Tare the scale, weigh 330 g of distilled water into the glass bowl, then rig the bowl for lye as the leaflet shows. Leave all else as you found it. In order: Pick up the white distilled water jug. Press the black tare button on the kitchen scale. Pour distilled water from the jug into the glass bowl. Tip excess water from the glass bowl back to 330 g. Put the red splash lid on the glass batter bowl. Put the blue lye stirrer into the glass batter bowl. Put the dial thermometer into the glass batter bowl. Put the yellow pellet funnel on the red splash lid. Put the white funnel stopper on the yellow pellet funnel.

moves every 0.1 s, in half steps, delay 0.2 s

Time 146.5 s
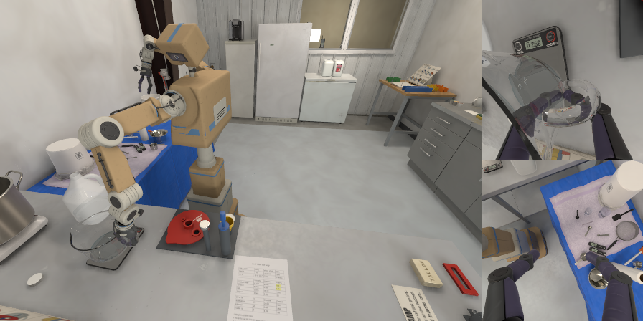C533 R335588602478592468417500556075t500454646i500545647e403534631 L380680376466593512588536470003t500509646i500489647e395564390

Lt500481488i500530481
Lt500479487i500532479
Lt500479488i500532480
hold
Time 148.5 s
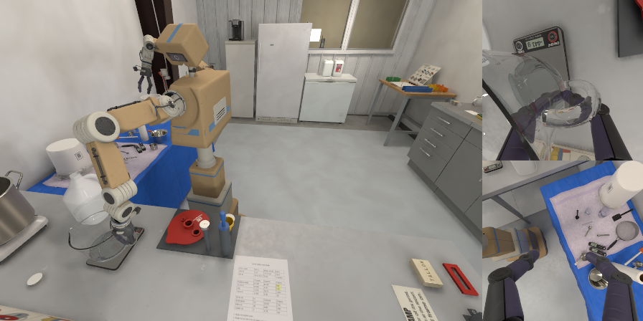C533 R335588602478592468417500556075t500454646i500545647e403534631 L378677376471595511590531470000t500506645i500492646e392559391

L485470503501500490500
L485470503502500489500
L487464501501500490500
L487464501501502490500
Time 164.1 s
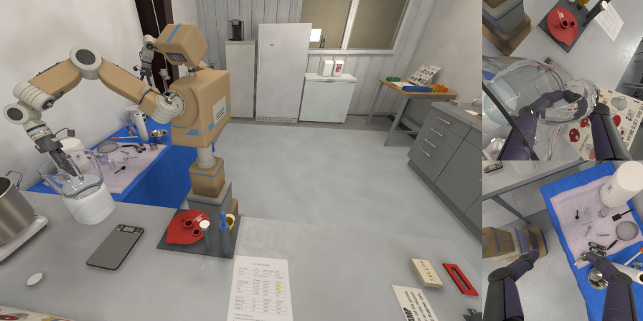C533 R335588602478592468417500556075t500454646i500545647e404534631 L343608401541589481546462420000t500507646i500492647e361524456

hold
hold
hold
hold
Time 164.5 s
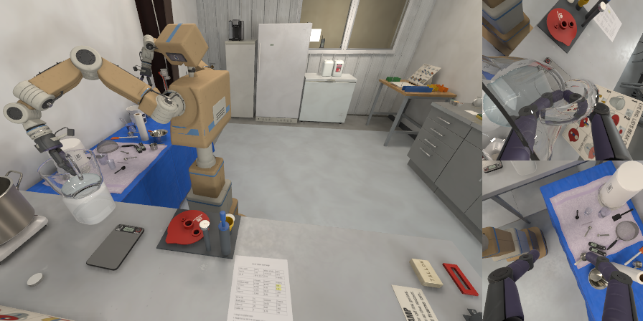C533 R335588602478592468417500556075t500454646i500545647e404534631 L343608401541589480545461420000t500507646i500492647e361524456

hold
hold
hold
hold
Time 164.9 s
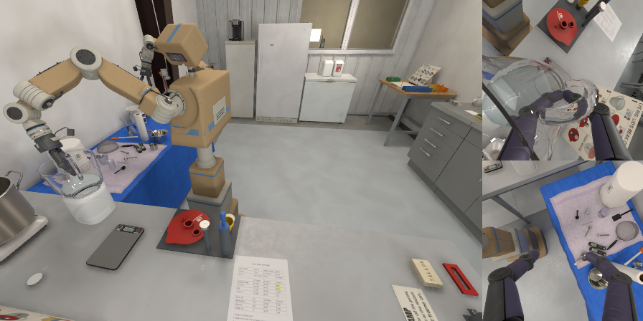C533 R335588602478592468417500556075t500454646i500545647e404534631 L343608401541589480545461420000t500507646i500492647e361524456

hold
hold
hold
L502488503502500503500
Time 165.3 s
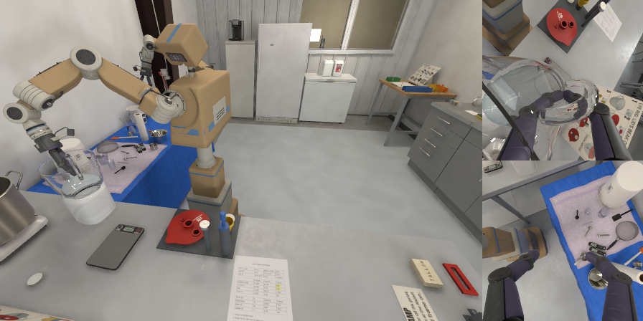C533 R335588602478592468417500556075t500454646i500545647e404534631 L343608401541589480545461420000t500507646i500492647e361524456

L500486504501500502500
hold
L502486506
L503486505504500502500
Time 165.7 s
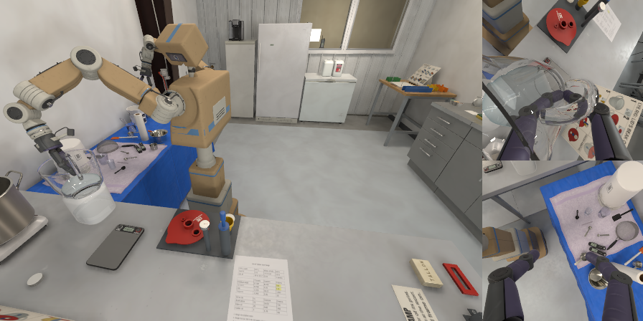C533 R335588602478592468417500556075t500454646i500545647e404534631 L343608402542589480545460420000t500507646i500492647e361525457

hold
hold
hold
hold
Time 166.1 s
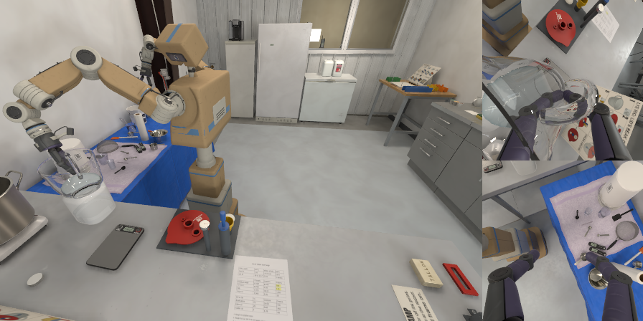C533 R335588602478592468417500556075t500454646i500545647e404534631 L343607402543588479545460420000t500507646i500492647e361525457

hold
hold
hold
hold
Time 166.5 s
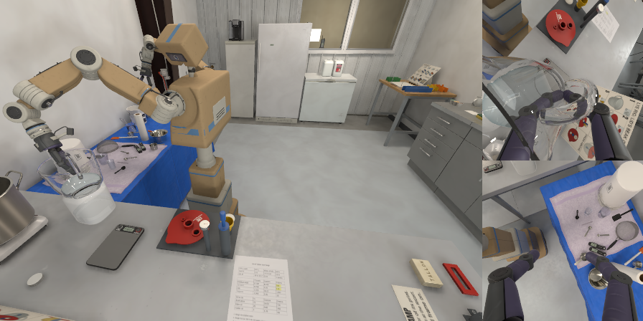C533 R335588602478592468417500556075t500454646i500545647e404534631 L343607402543588479545460420000t500507646i500492647e361525457

hold
hold
hold
hold
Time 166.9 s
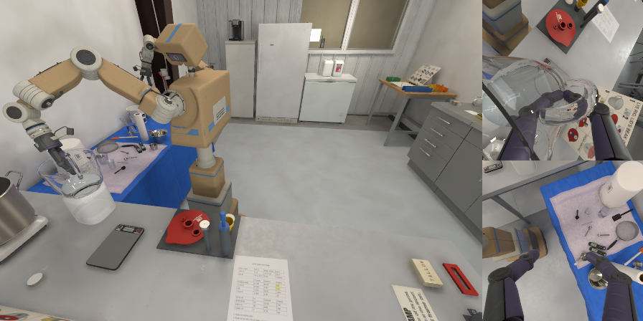C533 R335588602478592468417500556075t500454646i500545647e404534631 L343607402543588479545460420000t500507646i500492647e361525457

hold
hold
hold
L502488503502500503500
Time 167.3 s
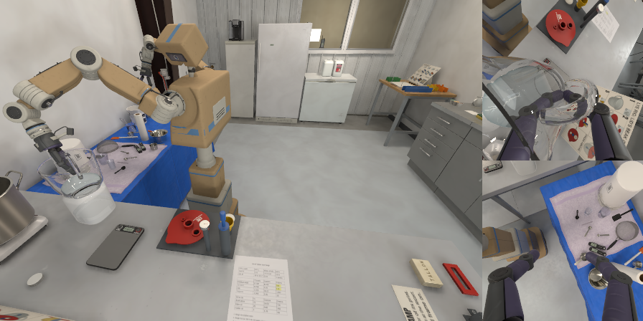C533 R335588602478592468417500556075t500454646i500545647e404534631 L343607402543588479545460420000t500507646i500492647e361525457

L500486504
L500484504501500502500
hold
hold
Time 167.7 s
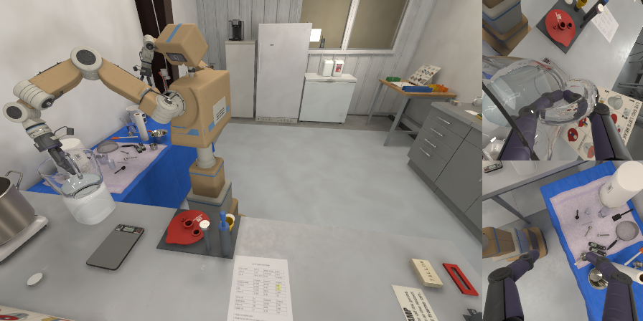C533 R335588602478592468417500556075t500454646i500545647e404534631 L343607402543588479545459420000t500507646i500492647e361525457

L502488503
hold
hold
hold
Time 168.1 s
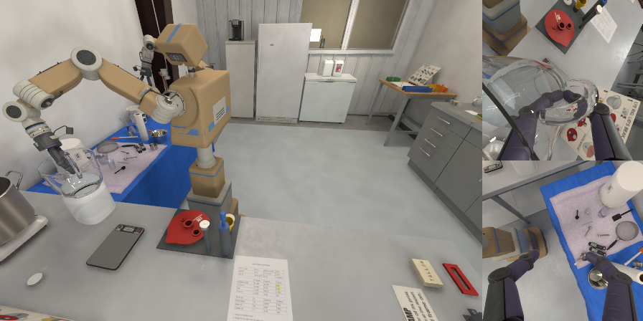C533 R335588602478592468417500556075t500454646i500545647e404534631 L342607402543587478544458421000t500507646i500492647e360525457

hold
hold
hold
hold
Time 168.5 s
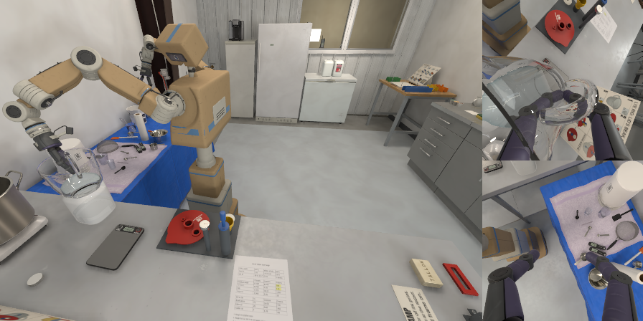C533 R335588602478592468417500556075t500454646i500545647e404534631 L342607402543587478544458421000t500507646i500492647e360525457

hold
hold
L503490505
L504490507504500502500
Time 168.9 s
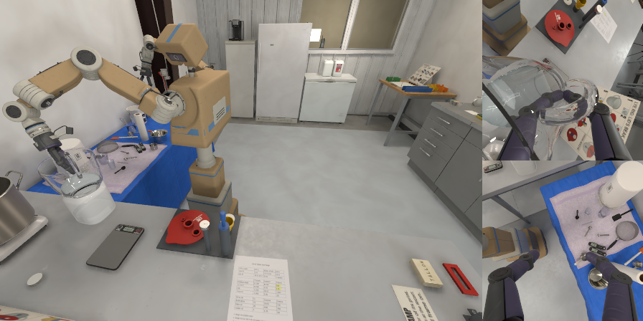C533 R335588602478592468417500556075t500454646i500545647e404534631 L342607402543587478544458421000t500507646i500492647e360525457

L503490508
L502490506502500503500
L503490505502500503500
hold
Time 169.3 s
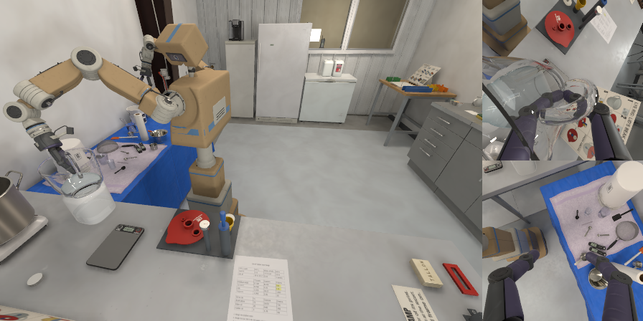C533 R335588602478592468417500556075t500454646i500545647e404534631 L343607403544587478544458421000t500507646i500492647e360525458

hold
hold
L502488503
hold
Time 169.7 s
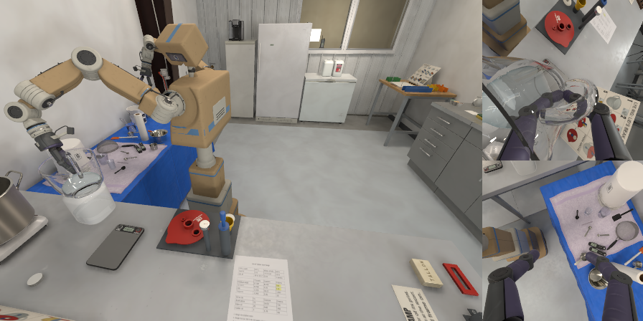C533 R335588602478592468417500556075t500454646i500545647e404534631 L343607403544587478544458421000t500507646i500492647e360525458

hold
hold
hold
hold
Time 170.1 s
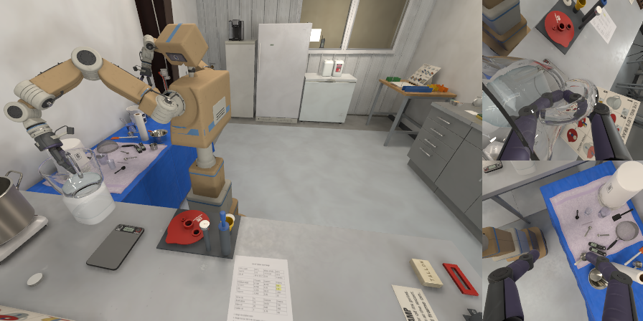C533 R335588602478592468417500556075t500454646i500545647e404534631 L343607403544587478544458421000t500507646i500492647e360525458

hold
hold
hold
hold
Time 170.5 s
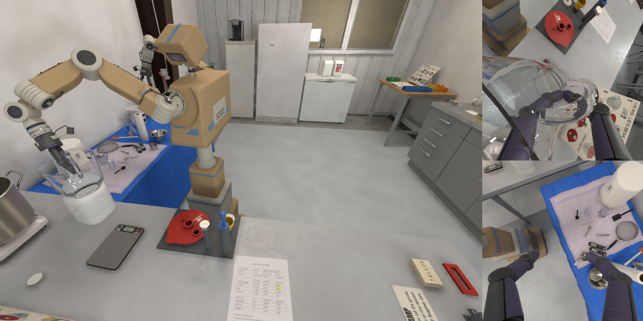C533 R335588602478592468417500556075t500454646i500545647e404534631 L343607403544587478544458421000t500507646i500492647e360525458

hold
hold
hold
hold
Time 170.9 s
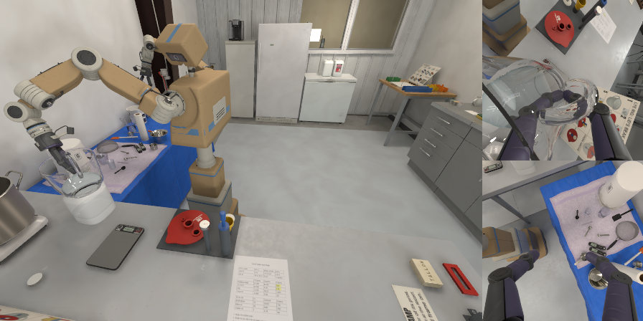C533 R335588602478592468417500556075t500454646i500545647e404534631 L343607403544587478544458421000t500507646i500492647e360525458

hold
hold
hold
hold
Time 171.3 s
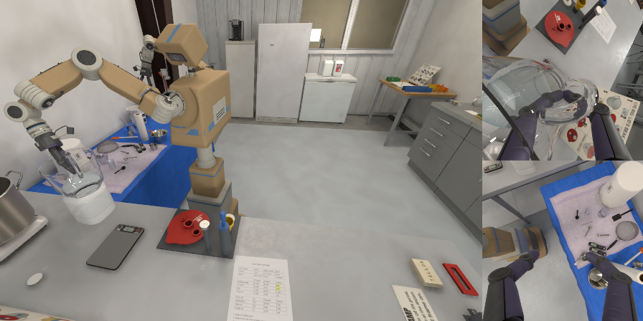C533 R335588602478592468417500556075t500454646i500545647e404534631 L343607403544587478544458421000t500507646i500492647e360525458

hold
hold
hold
hold
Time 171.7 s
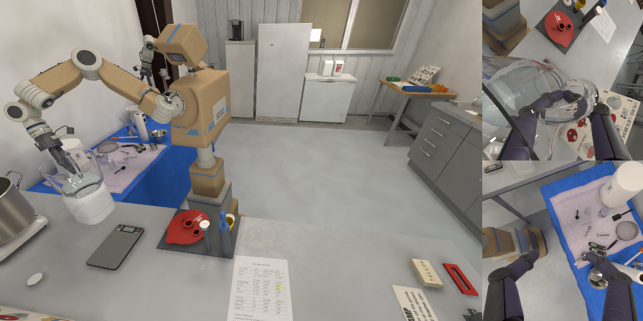C533 R335588602478592468417500556075t500454646i500545647e404534631 L343607403544587478544458421000t500507646i500492647e360525458

hold
hold
hold
hold
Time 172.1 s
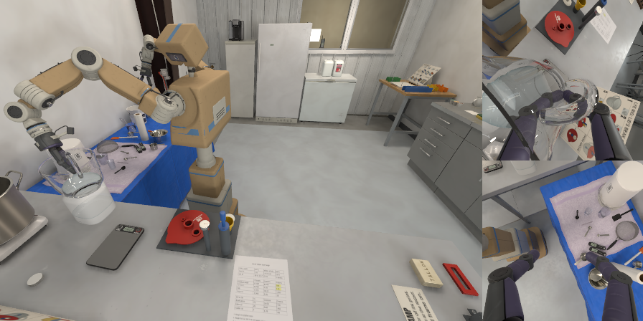C533 R335588602478592468417500556075t500454646i500545647e404534631 L343607403544587478544458421000t500507646i500492647e360525458

hold
hold
hold
hold
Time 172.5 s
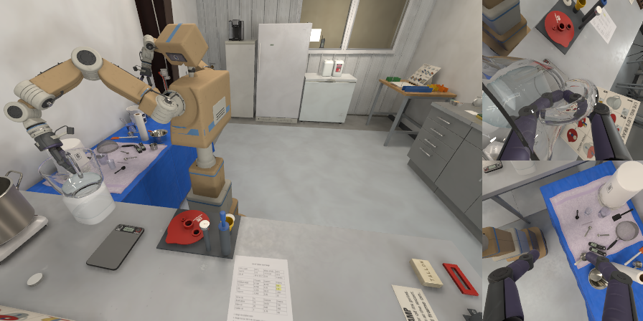C533 R335588602478592468417500556075t500454646i500545647e404534631 L343607403544587478544458421000t500507646i500492647e360525458

hold
hold
hold
hold
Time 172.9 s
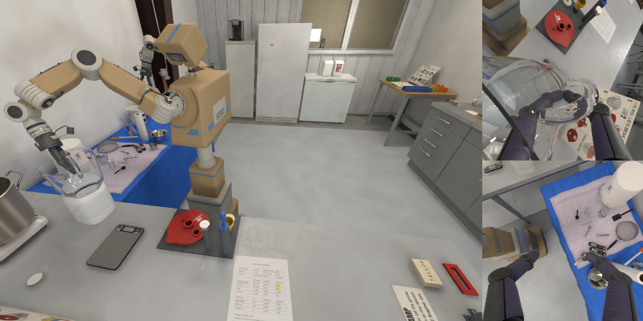C533 R335588602478592468417500556075t500454646i500545647e404534631 L343607403544587478544458421000t500507646i500492647e360525458

hold
hold
hold
hold
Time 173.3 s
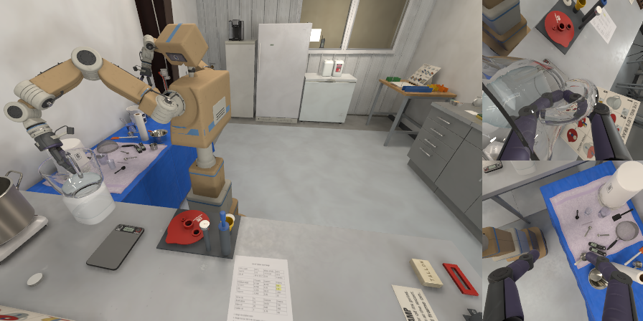C533 R335588602478592468417500556075t500454646i500545647e404534631 L343607403544587478544458421000t500507646i500492647e360525458

hold
hold
hold
hold
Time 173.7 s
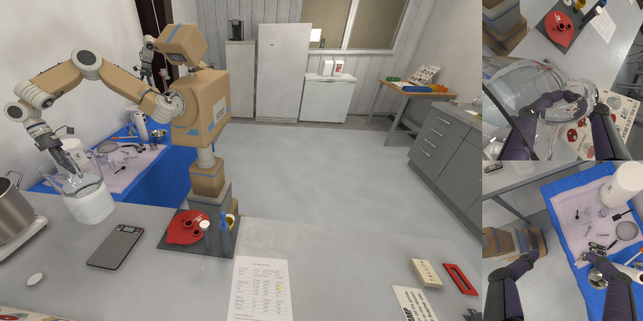C533 R335588602478592468417500556075t500454646i500545647e404534631 L343607403544587478544458421000t500507646i500492647e360525458

hold
hold
Lt500477486i500530480
hold
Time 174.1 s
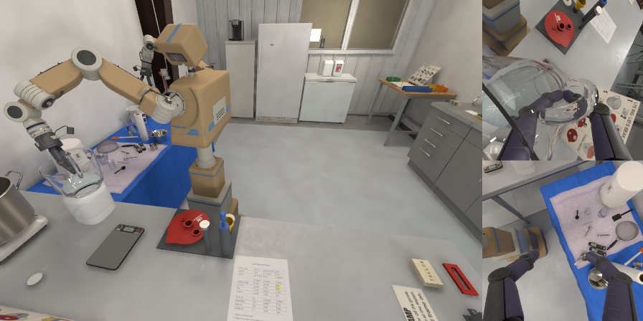C533 R335588602478592468417500556075t500454646i500545647e404534631 L343607403544587478544458421000t500507646i500492647e360525458

hold
hold
hold
hold
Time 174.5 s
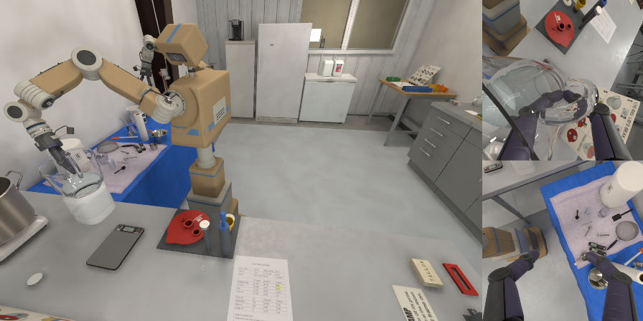C533 R335588602478592468417500556075t500454646i500545647e404534631 L343607403544587478544458421000t500507646i500492646e360525458

hold
hold
hold
hold
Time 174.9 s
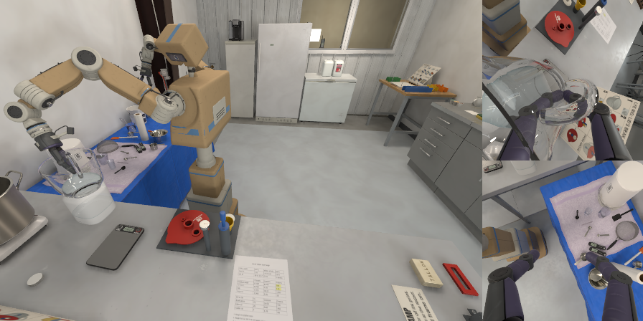C533 R335588602478592468417500556075t500454646i500545647e404534631 L343607403544587478544458421000t500507646i500492646e360525458

hold
hold
hold
hold
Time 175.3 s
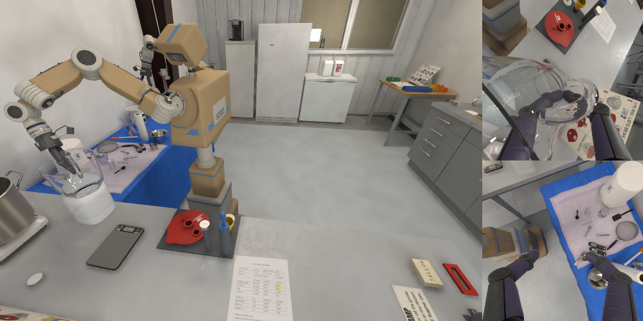C533 R335588602478592468417500556075t500454646i500545647e404534631 L343607403544587478544458421000t500507646i500492646e360525458

hold
hold
hold
hold
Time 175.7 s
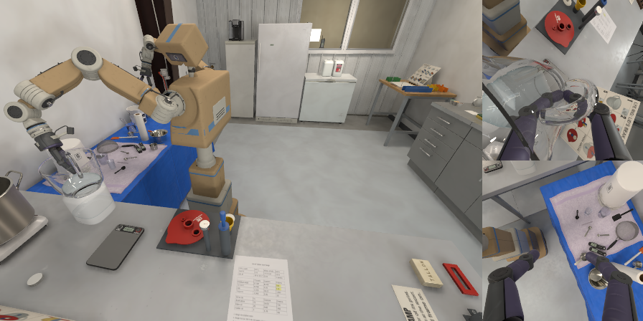C533 R335588602478592468417500556075t500454646i500545647e404534631 L343607403544587478544458421000t500507646i500492646e360525458

hold
hold
hold
hold
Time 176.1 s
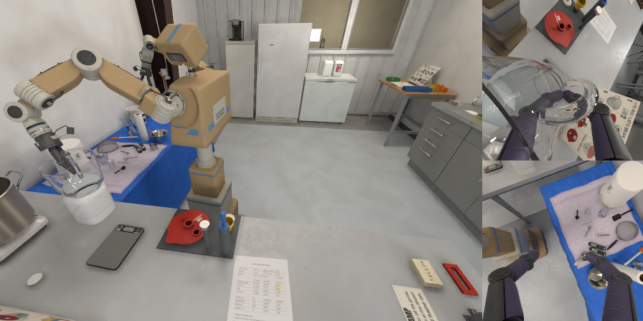C533 R335588602478592468417500556075t500454646i500545647e404534631 L343607403544587478544458421000t500507646i500492646e360525458

hold
hold
hold
hold
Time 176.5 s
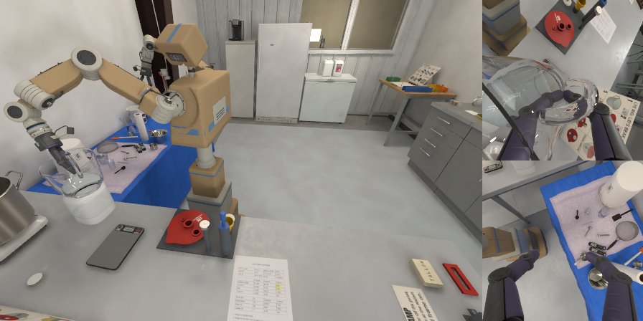C533 R335588602478592468417500556075t500454646i500545647e404534631 L343607403544587478544458421000t500507646i500492646e360525458

hold
hold
hold
hold
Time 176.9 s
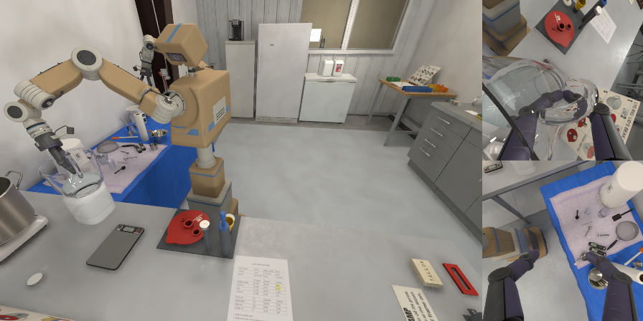C533 R335588602478592468417500556075t500454646i500545647e404534631 L343607403544587478544458421000t500507646i500492646e360525458

hold
hold
hold
hold
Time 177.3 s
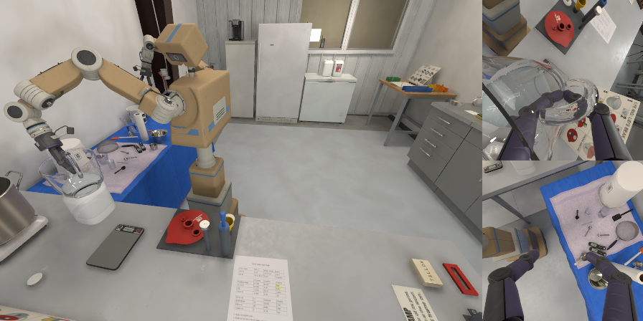C533 R335588602478592468417500556075t500454646i500545647e404534631 L343607403544587478544458421000t500507646i500492646e360525458

hold
hold
hold
hold
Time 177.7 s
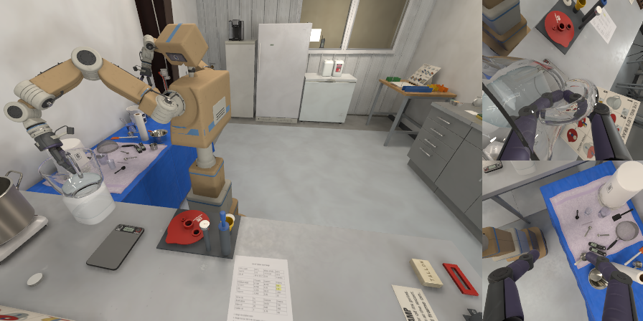C533 R335588602478592468417500556075t500454646i500545647e404534631 L343607403544587478544458421000t500507646i500492646e360525458

hold
hold
hold
hold
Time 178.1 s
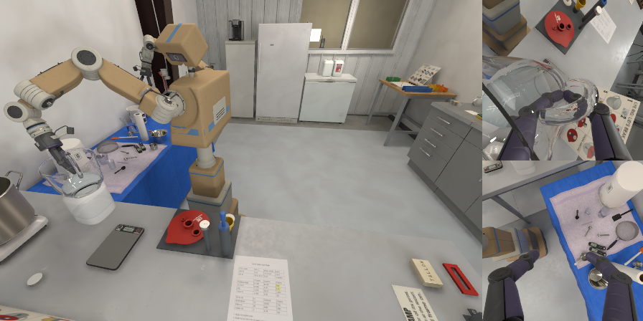C533 R335588602478592468417500556075t500454646i500545647e404534631 L343607403544587478544458421000t500507646i500492646e360525458

hold
hold
hold
hold
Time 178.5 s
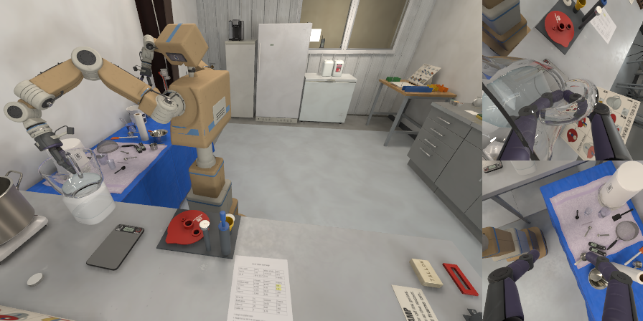C533 R335588602478592468417500556075t500454646i500545647e404534631 L343607403544587478544458421000t500507646i500492646e360525458

hold
hold
hold
hold
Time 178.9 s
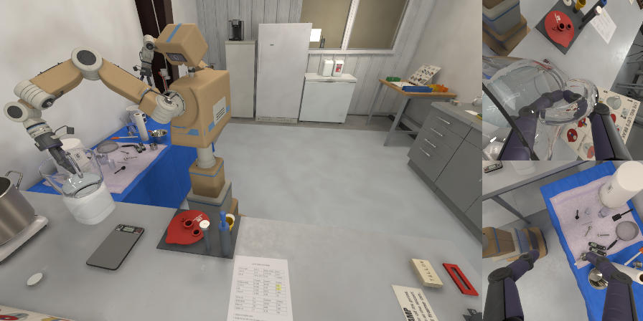C533 R335588602478592468417500556075t500454646i500545647e404534631 L343607403544587478544458421000t500507646i500492646e360525458

hold
hold
hold
hold
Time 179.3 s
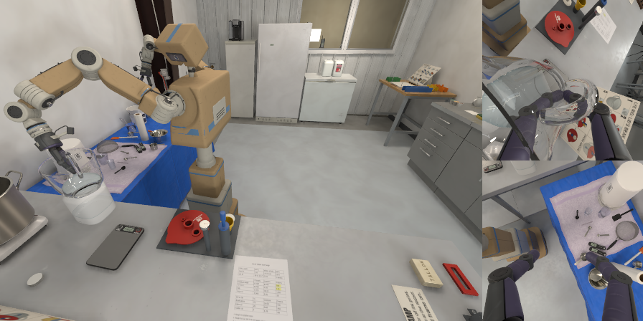C533 R335588602478592468417500556075t500454646i500545647e404534631 L343607403544587478544458421000t500507646i500492646e360525458

hold
hold
hold
hold
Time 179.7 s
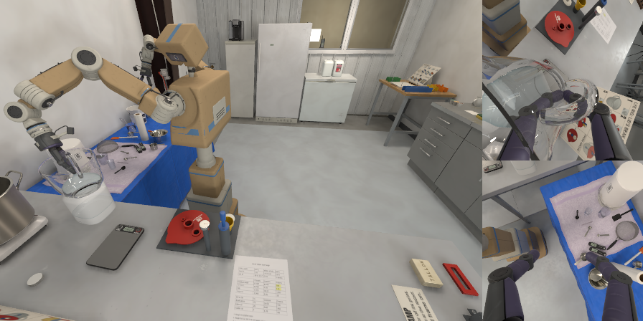C533 R335588602478592468417500556075t500454646i500545647e404534631 L343607403544587478544458421000t500507646i500492646e360525458

hold
hold
hold
hold
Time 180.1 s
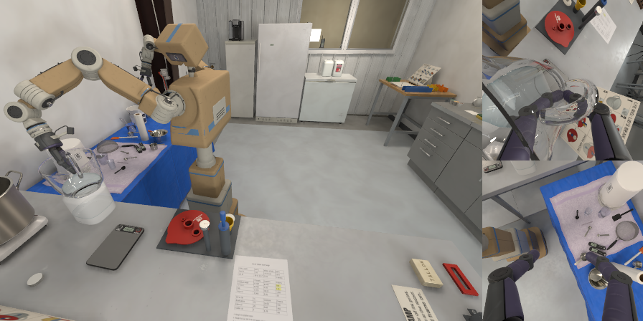C533 R335588602478592468417500556075t500454646i500545647e404534631 L343607403544587478544458421000t500507646i500492646e360525458

hold
hold
hold
hold
